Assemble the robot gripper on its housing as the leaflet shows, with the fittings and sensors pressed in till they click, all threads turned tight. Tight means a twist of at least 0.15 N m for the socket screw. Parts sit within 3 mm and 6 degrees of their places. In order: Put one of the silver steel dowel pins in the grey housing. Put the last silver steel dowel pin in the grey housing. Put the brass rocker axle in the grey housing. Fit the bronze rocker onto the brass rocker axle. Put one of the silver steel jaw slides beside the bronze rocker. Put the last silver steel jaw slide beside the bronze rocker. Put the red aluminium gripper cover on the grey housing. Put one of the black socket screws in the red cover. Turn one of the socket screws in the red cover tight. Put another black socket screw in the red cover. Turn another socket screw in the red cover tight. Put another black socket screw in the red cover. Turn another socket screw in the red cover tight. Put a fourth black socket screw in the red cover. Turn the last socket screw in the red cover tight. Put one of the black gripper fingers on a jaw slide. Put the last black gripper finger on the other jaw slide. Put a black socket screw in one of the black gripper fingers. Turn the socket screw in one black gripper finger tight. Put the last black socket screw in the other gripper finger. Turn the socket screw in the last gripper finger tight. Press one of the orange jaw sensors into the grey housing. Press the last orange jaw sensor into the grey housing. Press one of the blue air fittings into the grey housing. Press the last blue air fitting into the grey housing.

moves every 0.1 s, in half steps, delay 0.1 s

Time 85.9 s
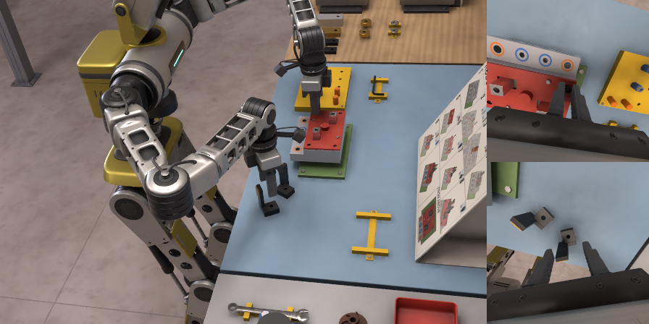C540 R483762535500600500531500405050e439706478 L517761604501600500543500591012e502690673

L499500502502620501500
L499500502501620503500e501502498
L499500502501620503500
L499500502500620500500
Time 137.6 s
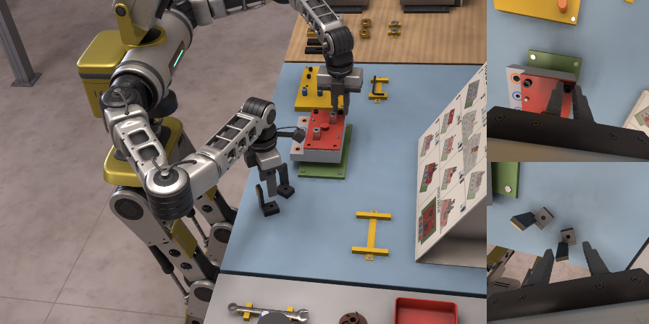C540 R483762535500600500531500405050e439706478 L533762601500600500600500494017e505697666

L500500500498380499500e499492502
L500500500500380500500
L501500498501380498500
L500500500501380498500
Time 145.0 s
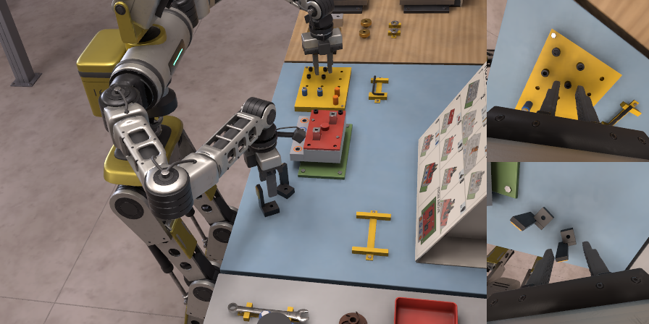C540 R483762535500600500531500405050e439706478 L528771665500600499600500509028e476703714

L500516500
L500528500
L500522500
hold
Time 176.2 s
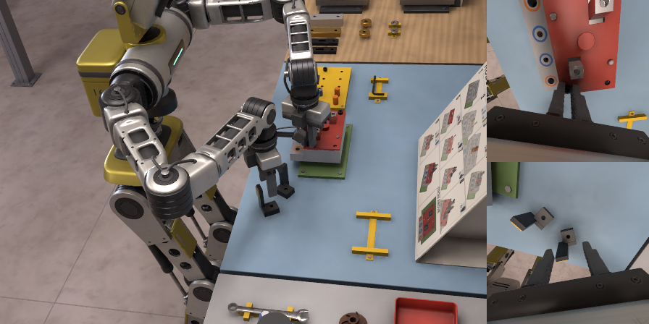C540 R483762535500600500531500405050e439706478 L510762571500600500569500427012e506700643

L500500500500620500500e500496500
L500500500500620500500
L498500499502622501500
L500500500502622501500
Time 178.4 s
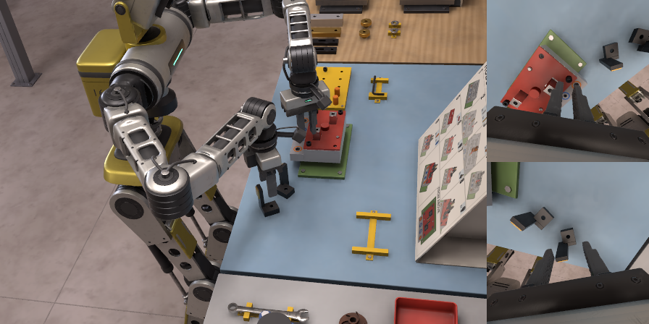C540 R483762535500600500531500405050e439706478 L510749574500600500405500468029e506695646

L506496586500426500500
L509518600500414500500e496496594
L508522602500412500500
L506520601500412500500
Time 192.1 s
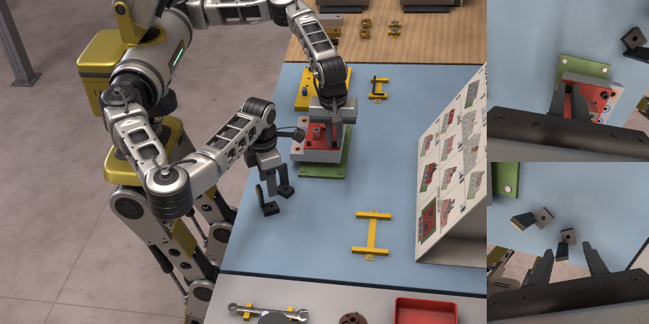C540 R483762535500600500531500405050e439706478 L526761567500600500403500523012e504698636

L500500500502600501500
L500500500502618501500
L500500500500618500500
L500500500499620502500
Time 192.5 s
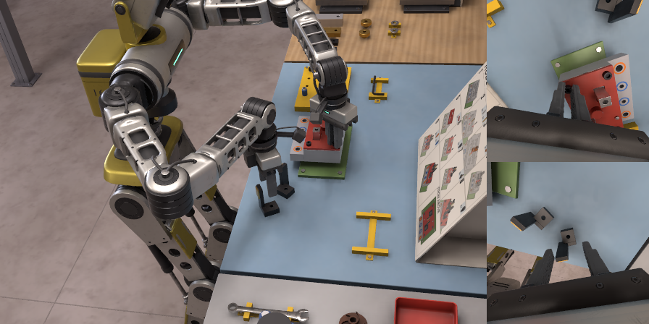C540 R483762535500600500531500405050e439706478 L526761567500600500448500586012e504699636

L500500500502620501500
L500500500502620501500
L500500500500620500500
L500500500500620500500
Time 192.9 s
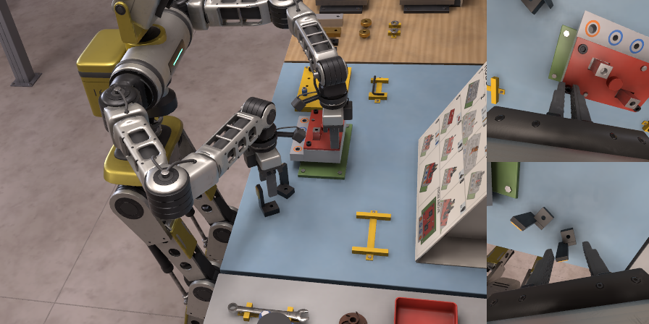C540 R483762535500600500531500405050e439706478 L526761567500600500535500594012e504700636

L500500500502620501500
L500500500502620501500
L500500500500620500500
L500500500500620500500
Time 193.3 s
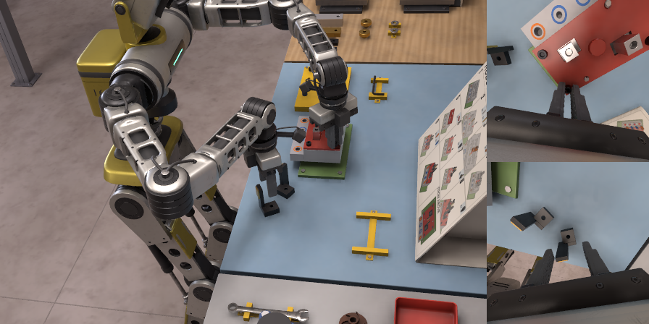C540 R483762535500600500531500405050e439706478 L526761567500600500595500532012e504701636

L500500500502620501500
L500500500502620501500
L500500500501620503500
L500500500499620502500
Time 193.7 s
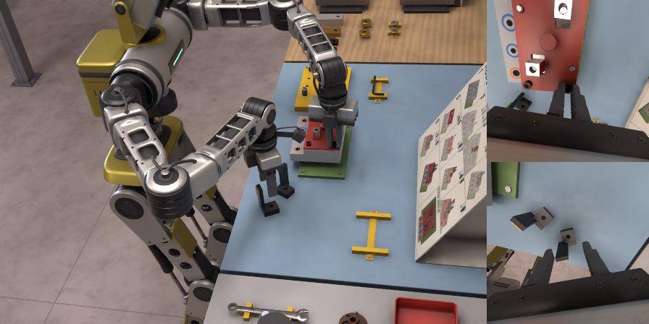C540 R483762535500600500531500405050e439706478 L526761567500600500584500446012e504701636

L500500500500620500500
L500500500500620500500
L500500500502620501500
L500500500502620501500
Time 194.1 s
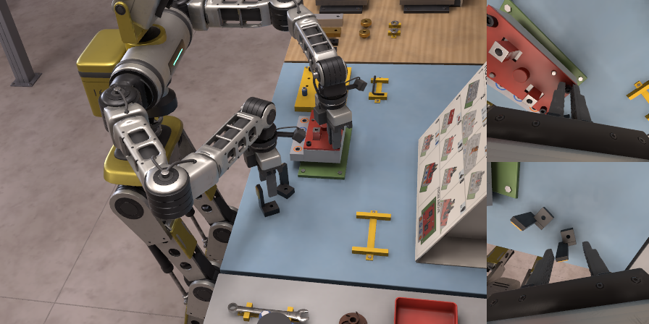C540 R483762535500600500531500405050e439706478 L526761568500600500511500401012e504702636

L500500500502620501500
L500500500502620501500
L500500500502616501500
L500500500502594501500
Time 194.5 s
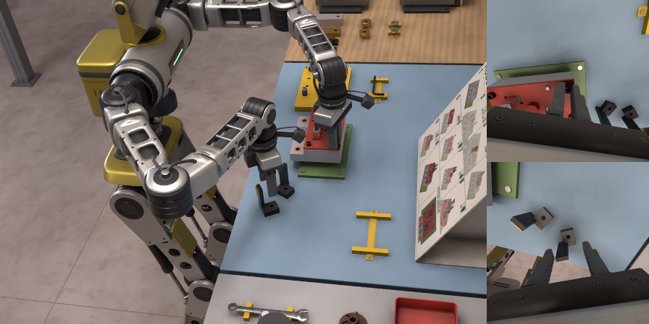C540 R483762535500600500531500405050e439706478 L526761568500600500430500429012e504702636

L500500500500566500510
L500500500500534500506
hold
hold
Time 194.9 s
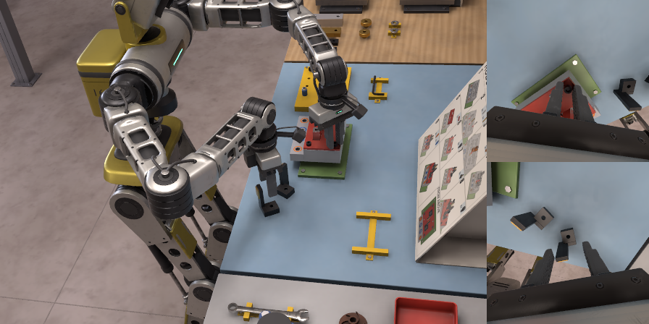C540 R483762535500600500531500405050e439706478 L526761568500600500412500453018e504702636

L500500500500492500500
L500500500500452500500
L500500500500406500500
L500500500500384500500
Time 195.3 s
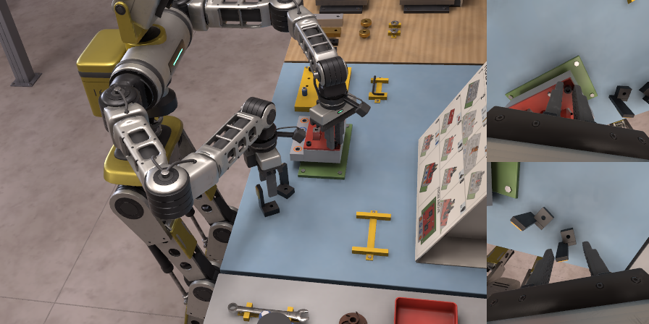C540 R483762535500600500531500405050e439706478 L526761567500600500433500425018e504702636

L500500500500380500500e499490497
L500500500501380498500
L500498500499380497500
L500500500498380499500
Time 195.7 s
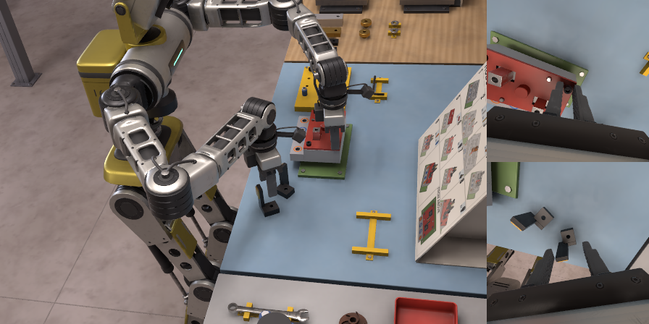C540 R483762535500600500531500405050e439706478 L526761567500600500516500401018e504701636

L502500501498380499500
L500500500500380500500
L500500500500380500500
L500500500500380500500
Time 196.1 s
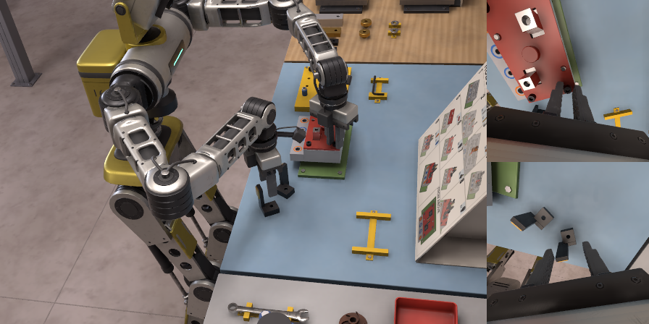C540 R483762535500600500531500405050e439706478 L526761568500600500587500451018e504701636

L500500500498380499500
L500500500499380497500
L500500500501380498500
L500500500500380500500
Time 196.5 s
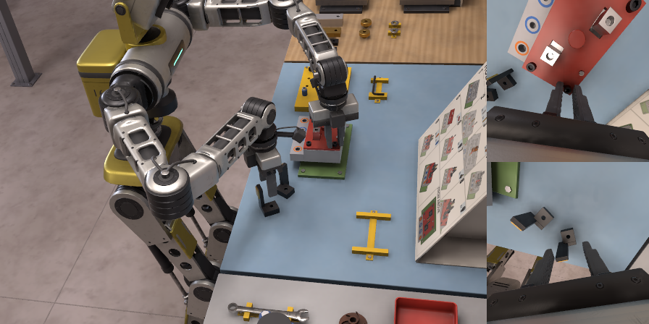C540 R483762535500600500531500405050e439706478 L526761567500600500593500537018e504700636

L500500500500380500500
L500500500498380499500
L500500500499380497500
L500500500501380498500
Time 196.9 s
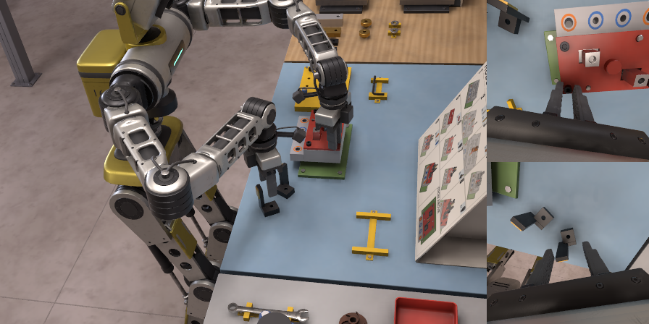C540 R483762535500600500531500405050e439706478 L526761568500600500529500596018e504699636

L500500500500380500500
L500500500500380500500
L500500500500380500500
L500500500498380499500
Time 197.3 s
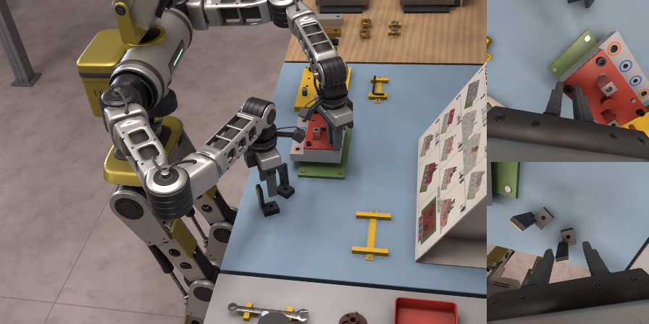C540 R483762535500600500531500405050e439706478 L526761567500600500444500583018e504699636

L500500500498384499500
L500500500500406500500
L500500500500434500483
L500500500500466500500
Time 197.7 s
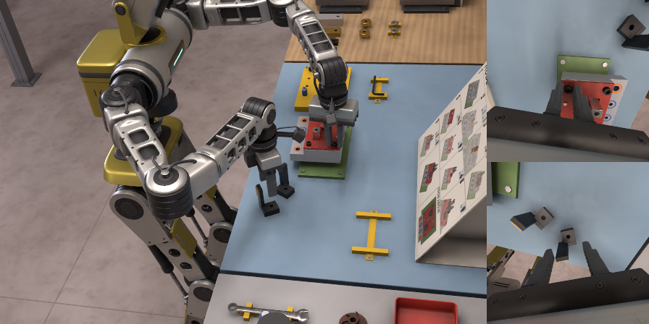C540 R483762535500600500531500405050e439706478 L526761567500600500404500527012e504698636

hold
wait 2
L500500500500500500500
hold
hold
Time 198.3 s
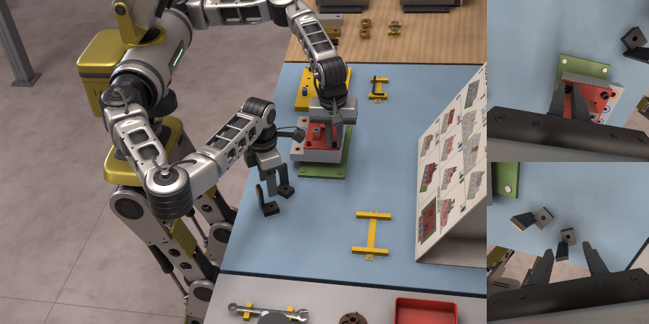C540 R483762535500600500531500405050e439706478 L526761567500600500403500523012e504698636

L500500500500550500500
L500500500500600500500
L500500500502618501500
L500500500502618501500
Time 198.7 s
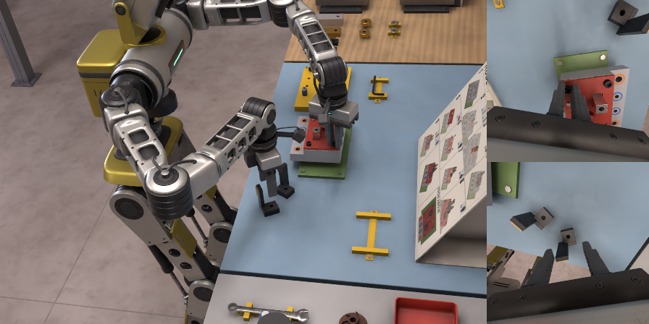C540 R483762535500600500531500405050e439706478 L526761567500600500431500572012e504699636

L500500500500620500500
L500500500500620500500
L500500500502620501500
L500500500502620501500
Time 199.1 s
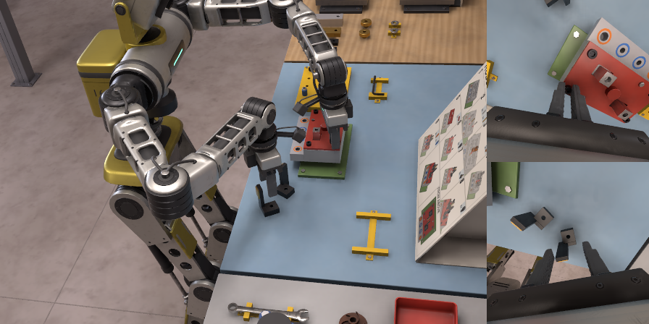C540 R483762535500600500531500405050e439706478 L526761567500600500513500599012e504700636

L500500500501620503500
L500500500499620502500
L500500500500620500500
L500500500500620500500
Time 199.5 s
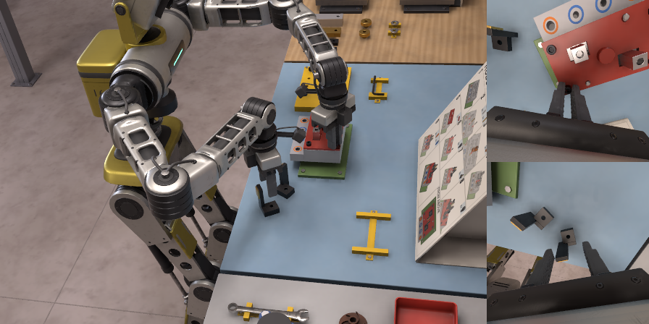C540 R483762535500600500531500405050e439706478 L526761568500600500585500552012e504701636

L500500500502620501500
L500500500502620501500
L500500500499620502500
L500500500499620502500
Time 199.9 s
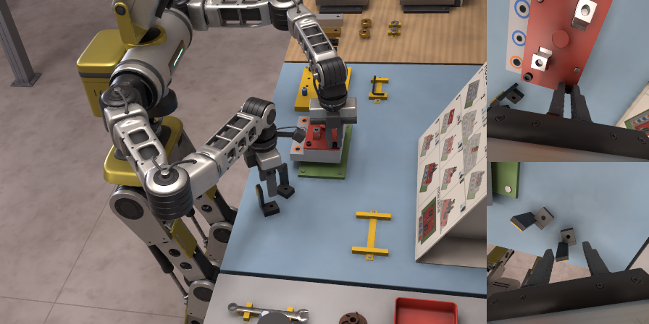C540 R483762535500600500531500405050e439706478 L526761568500600500594500466012e504701636

L500500500502620501500
L500500500502620501500
L500500500502620501500
L500500500499620502500
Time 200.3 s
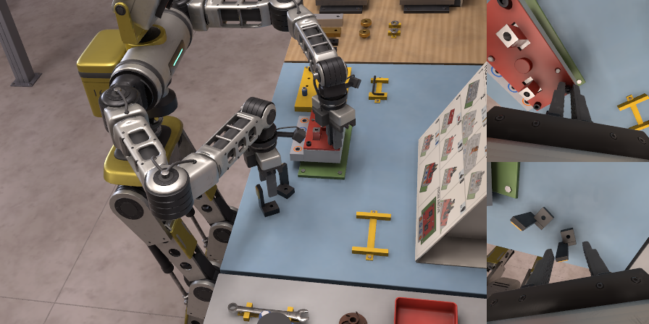C540 R483762535500600500531500405050e439706478 L526761567501600500533500405012e504702636

L500500500501620503500
L500500500502620501500
L500500500500620500500
L500500500500616500500
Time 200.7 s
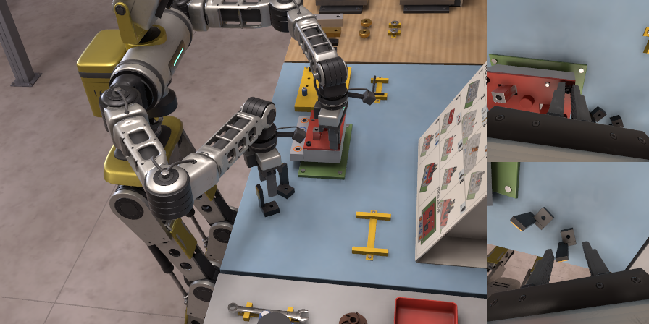C540 R483762535500600500531500405050e439706478 L526761567500600500447500415012e504703636

L500500500502594501500
L500500500502566501510
L500500500500534500506
L500500500500512500500
